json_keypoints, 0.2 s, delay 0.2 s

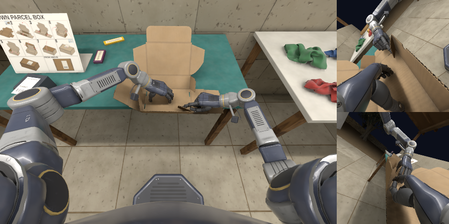R 476 -132 783, 10 46 -88, 17 87 47, 0, tips 33 78 95, 28 111 121, 5 40 64, -10 38 59, -22 37 55. L 529 41 796, 11 -1 -99, 2 100 -1, 86, tips 15 5 124, 21 -96 125, 4 -96 125, -12 -98 122, -28 -97 106. Base. Head 0 58. Camera 99 0 1368, 53 0 -85, 0 -100 0
{"right": {"points": [464.8, -187.2, 888.9, 474.5, -140.9, 778.1, 477.9, -123.6, 787.4], "thumb": [32.8, 78.4, 94.5], "index": [27.6, 110.7, 121.1], "middle": [5.2, 40.0, 64.1], "ring": [-9.6, 38.1, 59.0], "little": [-21.7, 37.4, 54.9]}, "left": {"points": [515.9, 43.1, 915.6, 530.0, 94.2, 795.6, 527.4, -11.5, 796.9], "thumb": [14.6, 4.5, 124.3], "index": [20.9, -96.1, 125.2], "middle": [4.3, -96.1, 125.1], "ring": [-12.1, -97.7, 121.7], "little": [-28.1, -97.0, 106.2]}, "base": [0.0, 0.0, 0.000], "head": [0.000, 1.011]}

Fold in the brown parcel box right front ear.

{"right": {"points": [464.0, -186.4, 888.4, 473.7, -140.2, 777.6, 477.1, -122.9, 786.9], "thumb": [32.8, 78.3, 94.6], "index": [29.8, 111.2, 121.1], "middle": [5.2, 39.7, 63.8], "ring": [-9.5, 37.2, 59.6], "little": [-21.4, 37.3, 55.3]}, "left": {"points": [516.3, 43.8, 904.1, 530.3, 94.9, 784.7, 527.5, -8.2, 784.8], "thumb": [14.6, 2.3, 124.7], "index": [21.5, -96.1, 125.4], "middle": [4.3, -96.3, 125.1], "ring": [-12.2, -97.5, 121.7], "little": [-28.2, -97.7, 106.2]}, "head": [-0.002, 1.010]}
